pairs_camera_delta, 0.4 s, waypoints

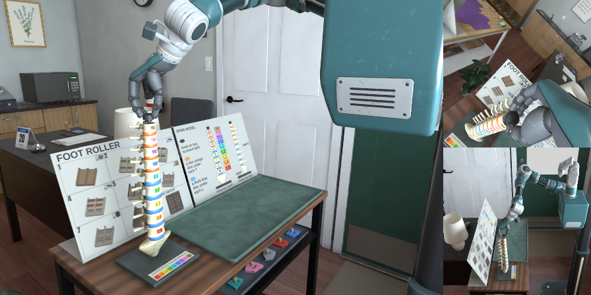R -173 -83 743, 0 97 25, -90 -11 42, 20, tips 15 28 124, 24 62 125, 6 63 125, -10 42 56, -22 42 51. Base. Camera 522, -1 -96 -27

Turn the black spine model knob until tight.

position x=-2 y=+2 z=+1 rotation rx=+0.5 ry=+46.5 rz=+12.3 grip=-15 thumb thumb_x=+0 thumb_y=+12 thumb_z=-3 index index_x=-1 index_y=-5 index_z=-2 middle middle_x=+0 middle_y=-4 middle_z=-1 ring ring_x=+0 ring_y=+1 ring_z=+0 little little_x=+0 little_y=+0 little_z=+0 | base forward=+0 left=+0 turn_left=+0.0
